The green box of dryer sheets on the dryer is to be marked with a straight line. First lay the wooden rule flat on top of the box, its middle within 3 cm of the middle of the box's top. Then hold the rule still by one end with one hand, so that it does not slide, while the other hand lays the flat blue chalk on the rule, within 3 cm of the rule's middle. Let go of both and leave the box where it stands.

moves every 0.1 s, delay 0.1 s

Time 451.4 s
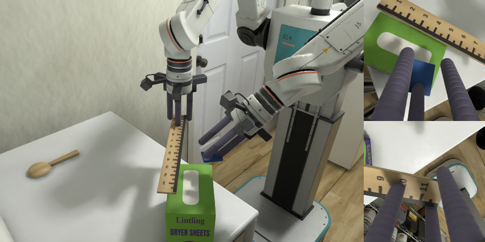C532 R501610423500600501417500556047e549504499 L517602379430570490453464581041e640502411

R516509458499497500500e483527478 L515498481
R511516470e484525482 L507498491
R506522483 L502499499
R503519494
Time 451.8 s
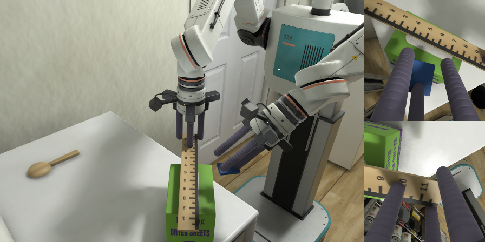C532 R507615405500600501415499553047e543515490 L523602370430570490452464580041e646504407

R501511500
R501504502
hold
hold
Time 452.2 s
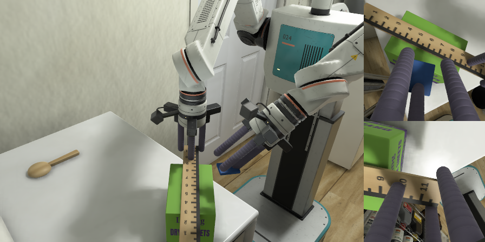C532 R508621403500600500415500553047e542518488 L523602370430570489452464580041e646504407

hold
hold
hold
R499499503 L500498503
R499499504 L499498504
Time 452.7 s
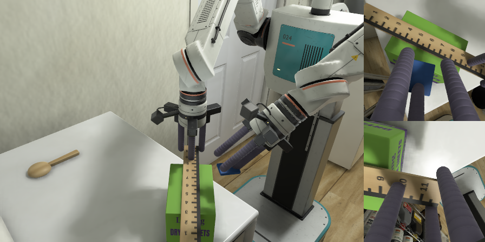C532 R508621403500600500415500553047e542518488 L523602370430570489452464580041e646504407

hold
hold
hold
R500499501499500500517
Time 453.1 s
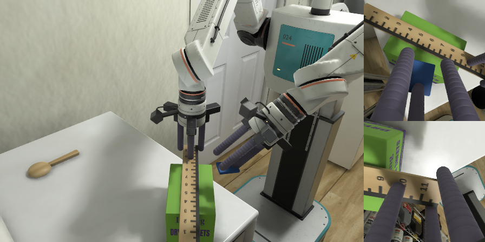C532 R508621404500600500415500553047e542517488 L523602371430570489452464580041e646504408

hold
L500498502
hold
R501500502499500500500 L498499502
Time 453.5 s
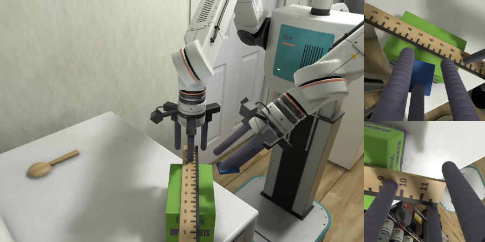C532 R507621404500600499415500553064e542517488 L523602371430570489452464580041e646504407

R501500503495500500500 L489499501
R500501504490500500500 L478500501
R499501505486500500500 L468501502
R499501506485500500500 L463503502
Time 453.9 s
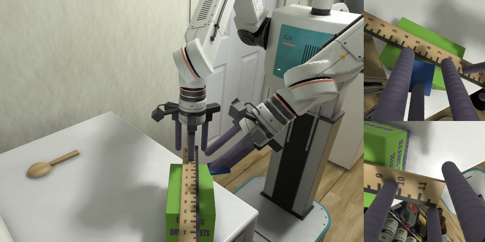C532 R508622404500599489415505553064e541514492 L516602370430570490452464580041e641505408

R500501505485500501500 L466509502
R501501504485500501500 L474515501499500500500
R502500504486500500500 L487518500
R501499504488499500500 L497516501
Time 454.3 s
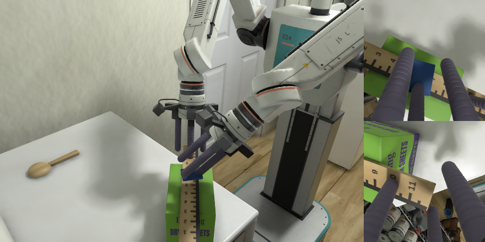C532 R508623406499594467415516550064e538507502 L502608371430571489452465581041e627510408

R501498503493500500500 L501508501
R501498502498500500500 L501502501
hold
R500500500500500500478
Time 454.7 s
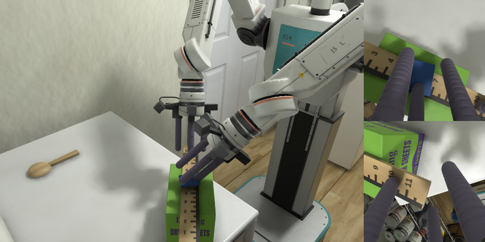C532 R508622407499591459415521548064e534505508 L502611371430571489452465581041e625512406

L501499501
hold
hold
hold
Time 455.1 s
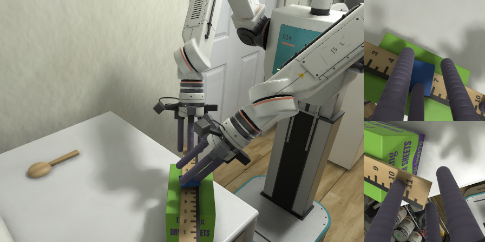C532 R508623406499591459415521548047e534505508 L502611371430571489452465581041e625512406

R501499501500500500492
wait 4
R501499501 L501499501
L501499500
hold
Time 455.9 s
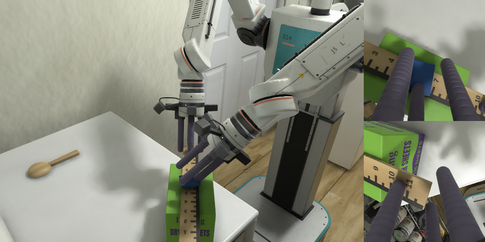C532 R508623406499591459415521548047e534505508 L502611370430571489452465581041e625512406

hold
L501499502
L501503502500499500500
L500506502
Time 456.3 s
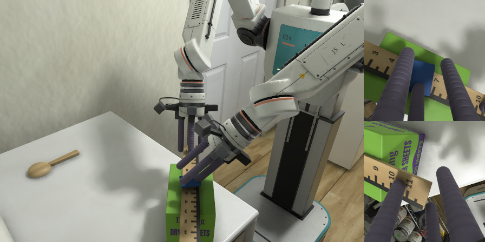C532 R508623406499591459415521548047e534505508 L503612370430571489452465580041e625512406

L500506502
L500504502500500500511
hold
L501500501
